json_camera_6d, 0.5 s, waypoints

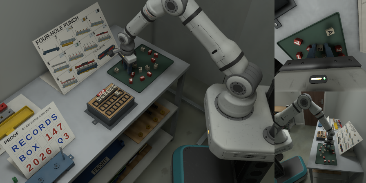R -51 -117 1644, -1 66 75, -52 -65 56, 30. Base. Camera 1948, 1 -66 -75
{"arm": {"position": [-0.051, -0.117, 1.644], "rotation": [-0.853, 0.390, -0.346, -0.522, -0.646, 0.557], "gripper": 0.030}, "base": [0.000, 0.000, 0.000]}

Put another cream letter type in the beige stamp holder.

{"arm": {"position": [-0.052, -0.116, 1.645], "rotation": [-0.853, 0.390, -0.347, -0.522, -0.647, 0.556], "gripper": 0.000}, "base": [0.000, 0.000, 0.000]}
